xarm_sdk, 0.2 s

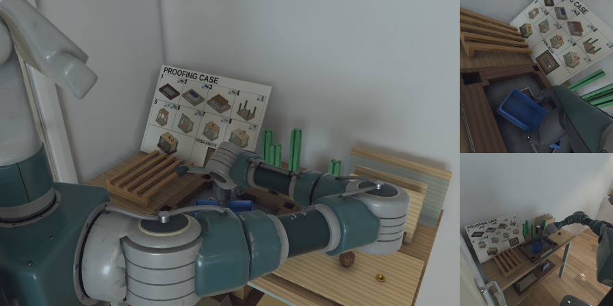R 528 -142 39, 0 0 -100, 99 16 0, 50, tips 15 12 125, 24 78 125, 6 78 125, -10 42 57, -21 40 52. Base. Camera -279 -318 662, 86 17 -49, 19 -98 -1
arm.set_servo_cartesian([527.7, -141.5, 38.7, -179.9, 0.0, 98.9])
arm.set_gripper_position(444)
arm.move_thumb(15.1, 12.4, 124.6)
arm.move_index(23.5, 77.6, 125.4)
arm.move_middle(6.5, 77.5, 125.0)
arm.move_ring(-10.0, 41.5, 56.9)
arm.move_little(-21.4, 40.3, 52.1)
base.move(0.0, 0.0, 0.0)

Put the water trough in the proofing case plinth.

arm.set_servo_cartesian([527.7, -141.3, 39.0, -179.9, 0.0, 98.9])
arm.set_gripper_position(312)
arm.move_thumb(17.2, 42.4, 118.6)
arm.move_index(22.5, 61.4, 122.6)
arm.move_middle(6.3, 63.4, 121.7)
arm.move_ring(-10.2, 43.7, 55.6)
arm.move_little(-21.5, 41.6, 50.9)
base.move(0.1, 0.1, 0.0)
